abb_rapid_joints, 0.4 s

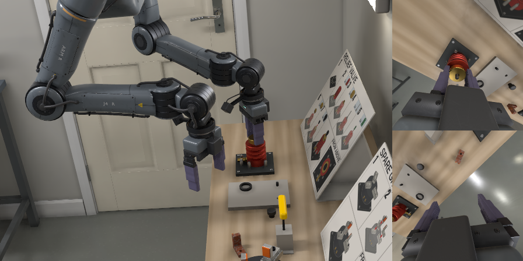R joints -37 0 1 127 16 -90 18, 221 -269 182, 0 0 -100, -57 -82 0, 94. L joints -3 1 -37 88 20 -85 42, 343 40 101, 0 1 -100, 41 -91 0, 39. Torso joints 718. Base. Camera 366 -1561 1043, -11 87 -49, 99 6 -11
T_ROB_R: MoveAbsJ [-36.6,-0.5,0.6,126.9,16.2,-90.4,18.1], vmax, fine, tool0;
T_ROB_R: g_MoveTo 94.0;
T_ROB_L: MoveAbsJ [-3.2,0.8,-37.0,88.3,19.7,-85.0,41.5], vmax, fine, tool0;
T_ROB_L: g_MoveTo 38.6;
Set_torso [718.5];
Set_base [0.0,0.0,0.0];

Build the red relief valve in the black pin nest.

T_ROB_L: MoveAbsJ [-2.7,2.7,-34.2,89.0,-4.0,-85.1,13.7], vmax, fine, tool0;
T_ROB_L: g_MoveTo 36.0;
Set_base [0.0,0.2,0.0];
